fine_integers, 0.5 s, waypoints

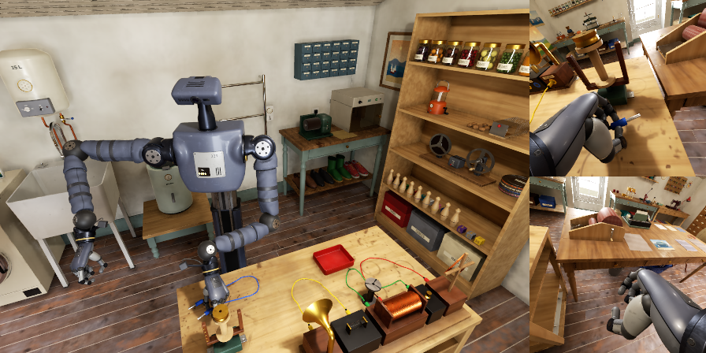R 440 -400 1002, 10 35 -93, 97 -26 0, 14, tips 17 26 106, 18 67 108, 6 44 74, -10 40 66, -21 39 60. L 522 9 889, 26 -24 -94, -77 -64 -5, 2, tips 18 -34 106, 18 -57 108, 7 -45 63, -10 -42 56, -22 -41 51. Base. Camera 1118 235 1798, -86 -1 -50, 2 100 -4
43974,-40037,100191,-22906,-17627,-4291,1398,1719,2641,10620,1759,6724,10782,619,4355,7430,-977,4047,6599,-2148,3908,5968,52213,946,88876,26993,-12865,5234,194,1805,-3399,10614,1840,-5726,10773,663,-4460,6293,-981,-4154,5623,-2199,-4150,5117,0,0,0

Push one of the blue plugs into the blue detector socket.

43980,-40029,100180,-22909,-17625,-4289,1424,1714,2636,10620,1758,6775,10707,619,4358,7444,-980,4052,6650,-2127,3909,5978,51404,12113,91669,30712,-9089,6277,0,2016,-4695,9908,2171,-4397,9963,664,-4464,6279,-984,-4337,5544,-2165,-4152,5099,-2,0,-1
